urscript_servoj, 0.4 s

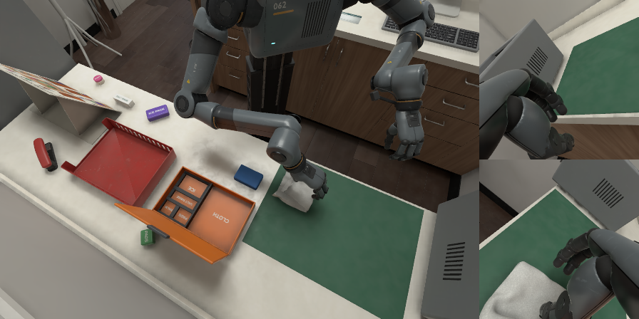R joints 24 37 -39 115 43 -67 3, 526 -59 83, -1 0 -100, 63 78 -1, 52, tips 17 12 123, 27 81 125, 6 81 125, -16 82 121. L joints -3 60 -26 134 14 -60 53, 498 227 129, 18 -2 -98, -98 9 -18, 27, tips 17 -25 123, 25 -68 124, 6 -69 125, -15 -69 121. Torso joints 797. Base. Camera 747 -298 800, -45 5 -89, 22 97 -5
servoj([0.4135, 0.6541, -0.6859, 1.9990, 0.7577, -1.1699, 0.0611]) # right
rq_move(116) # right
set_thumb([0.017, 0.012, 0.123]) # right
set_index([0.027, 0.081, 0.125]) # right
set_middle([0.006, 0.081, 0.125]) # right
set_ring([-0.016, 0.082, 0.121]) # right
servoj([-0.0498, 1.0432, -0.4534, 2.3458, 0.2371, -1.0431, 0.9171]) # left
rq_move(183) # left
set_thumb([0.017, -0.025, 0.123]) # left
set_index([0.025, -0.068, 0.124]) # left
set_middle([0.006, -0.069, 0.125]) # left
set_ring([-0.015, -0.069, 0.121]) # left
set_torso([0.797])
set_base([0.000, 0.000, 0.0000])

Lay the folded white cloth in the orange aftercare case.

servoj([0.4539, 0.5694, -0.7638, 1.8179, 0.7131, -1.0974, 0.0289]) # right
rq_move(112) # right
set_index([0.026, 0.081, 0.125]) # right
set_middle([0.006, 0.082, 0.125]) # right
set_ring([-0.015, 0.082, 0.121]) # right
rq_move(182) # left
set_index([0.026, -0.068, 0.124]) # left
set_middle([0.006, -0.068, 0.124]) # left
set_ring([-0.015, -0.068, 0.121]) # left
set_base([0.000, 0.000, 0.0001])
